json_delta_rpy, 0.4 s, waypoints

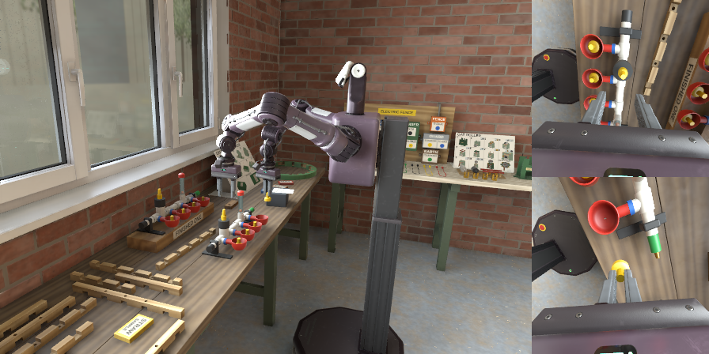R 435 -49 149, 0 -1 -100, 96 -28 0, 11. L 521 243 222, 0 0 -100, 100 -2 0, 45. Base. Camera -55 1563 692, 29 -92 -27, -95 -30 2

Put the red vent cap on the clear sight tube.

{"right": {"position": {"x": -0.8, "y": 85.9, "z": -35.1}, "rotation": {"roll": 0.3, "pitch": -0.1, "yaw": 0.1}, "grip": 0.00}, "left": {"position": {"x": -1.2, "y": 90.3, "z": -15.9}, "rotation": {"roll": 0.0, "pitch": 0.1, "yaw": 0.0}}}
